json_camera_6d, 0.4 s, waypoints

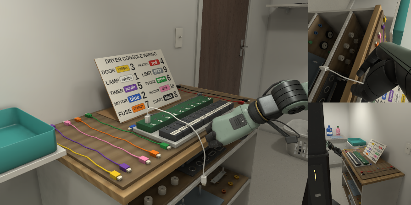R 207 125 807, -10 38 92, -94 27 -22, 11, tips 20 35 149, 21 77 150, 8 52 90, -13 49 80. Base. Camera 1267, 0 -95 -32
{"arm": {"position": [0.207, 0.125, 0.807], "rotation": [0.337, 0.881, -0.331, -0.936, 0.275, -0.220], "gripper": 0.011, "thumb": [0.020, 0.035, 0.149], "index": [0.021, 0.077, 0.150], "middle": [0.008, 0.052, 0.090], "ring": [-0.013, 0.049, 0.080]}, "base": [0.000, 0.000, 0.000]}

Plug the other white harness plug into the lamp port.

{"arm": {"position": [0.210, 0.203, 0.833], "rotation": [0.253, 0.842, -0.477, -0.944, 0.108, -0.311], "gripper": 0.011, "thumb": [0.020, 0.035, 0.148], "index": [0.020, 0.078, 0.150], "middle": [0.008, 0.052, 0.090], "ring": [-0.013, 0.049, 0.079]}, "base": [0.000, 0.000, 0.000]}
